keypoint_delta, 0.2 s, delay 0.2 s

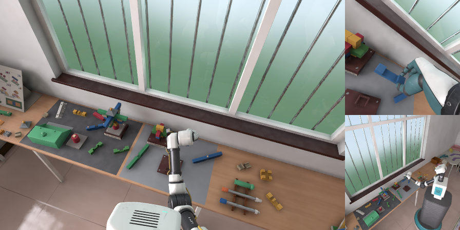R 131 1082 696, -1 100 1, 41 0 91, 10, tips 16 29 124, 16 62 125, 6 45 62, -10 42 56, -22 42 51. Base. Camera 1228, 3 77 64, 100 -4 0

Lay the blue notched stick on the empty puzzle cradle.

R489503494509501507494501492t502513497i502487496m500500500r500500500l501500500 B500500500
